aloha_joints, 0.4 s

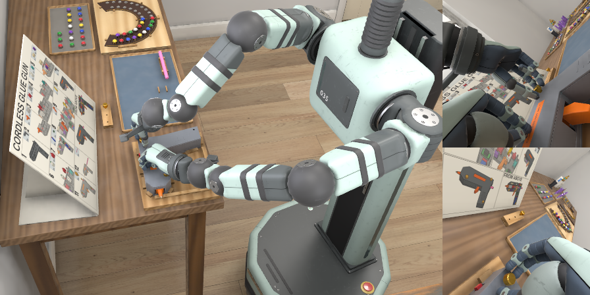R joints 121 -19 2 76 41 -47 77, 561 -217 66, 0 1 -100, 0 -100 -1, 21, tips 12 23 104, 20 56 105, 5 56 105, -8 34 55. L joints 96 11 53 82 -11 5 -77, 567 -131 62, 25 -45 -86, -40 76 -51, 0, tips 11 -41 102, 18 -41 105, 3 -42 105, -11 -42 102. Torso joints 665. Base. Camera 834 740 1096, -32 -60 -73, -90 43 4
[1.675, 0.193, 0.932, 1.427, -0.189, 0.093, -1.341, 0.00, 0.011, -0.041, 0.102, 0.018, -0.041, 0.105, 0.003, -0.042, 0.105, -0.011, -0.042, 0.102, 2.111, -0.325, 0.037, 1.326, 0.724, -0.814, 1.340, 0.26, 0.012, 0.023, 0.104, 0.020, 0.056, 0.105, 0.005, 0.056, 0.105, -0.008, 0.034, 0.055, 0.665, 0.000, 0.000, 0.000]

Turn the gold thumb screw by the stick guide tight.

[1.654, 0.181, 0.924, 1.402, -0.184, 0.082, -1.341, 0.00, 0.014, -0.041, 0.102, 0.018, -0.036, 0.103, 0.003, -0.039, 0.104, -0.011, -0.042, 0.102, 2.318, -0.135, 0.115, 1.782, 0.443, -0.055, 0.694, 0.26, 0.012, 0.023, 0.104, 0.020, 0.056, 0.105, 0.005, 0.057, 0.105, -0.008, 0.034, 0.055, 0.665, 0.000, 0.000, 0.001]
